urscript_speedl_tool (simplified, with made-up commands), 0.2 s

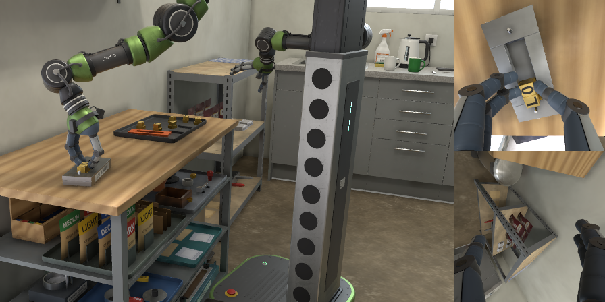R 97 283 2038, -53 64 56, -82 -54 -18, 126, tips 0 -75 146, 12 74 147, -12 74 147. L -359 403 1218, 0 99 17, 89 7 -44, 18, tips 0 14 146, 12 -25 147, -12 -17 145. Base. Camera 450, 1 28 96, 100 -4 0

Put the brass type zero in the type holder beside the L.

right: speedl(in_tool([0.000, 0.000, 0.000, 0.00, 0.00, 0.00]), a=5)
right: rq_move(0)
right: set_thumb([0.000, 0.000, 0.000])
right: set_index([0.000, 0.000, 0.000])
right: set_middle([0.000, 0.000, 0.000])
left: speedl(in_tool([0.000, 0.000, 0.000, 0.00, 0.00, 0.00]), a=5)
left: rq_move(248)
left: set_thumb([0.000, 0.024, 0.005])
left: set_index([0.000, 0.000, 0.000])
left: set_middle([0.000, -0.038, 0.011])
set_base([0.000, 0.000, 0.00])
